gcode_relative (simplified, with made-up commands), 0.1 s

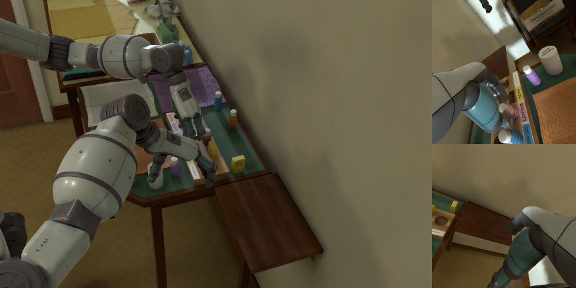R 599 -309 233, 0 0 -100, 96 -28 0, 119, tips 21 -14 152, 30 130 154, 6 130 155. L 717 0 90, 12 -3 -99, -22 97 -6, 30, tips 21 -32 153, 30 -83 154, 6 -83 155. Base. Camera 379 -1128 1134, 26 68 -68, 94 -33 3

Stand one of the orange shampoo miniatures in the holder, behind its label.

T2 G91 G1 X0.2 Y0.0 Z5.8 A0.0 B0.0 C0.0 S31.9
